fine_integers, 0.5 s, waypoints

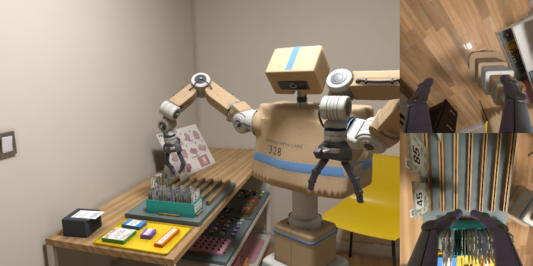R 194 -587 171, -17 -2 -99, -46 88 7, 14, tips 0 -16 146, 0 15 147. L 287 291 295, 0 0 -100, 0 -100 0, 126, tips 0 75 146, 0 -74 147. Base. Camera 1202 824 659, -63 -76 -18, -77 64 -5
19362,-58654,17124,7188,-28833,-395,1431,0,-1565,14632,0,1526,14688,28678,29057,29532,31400,12,-52,12610,0,7456,14602,0,-7401,14657,0,0,0

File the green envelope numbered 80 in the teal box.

6051,-71891,16951,7134,-28713,-313,1410,0,-1560,14638,0,1510,14692,28659,29075,29532,31398,12,-54,12610,0,7456,14602,0,-7401,14657,-3,0,-3
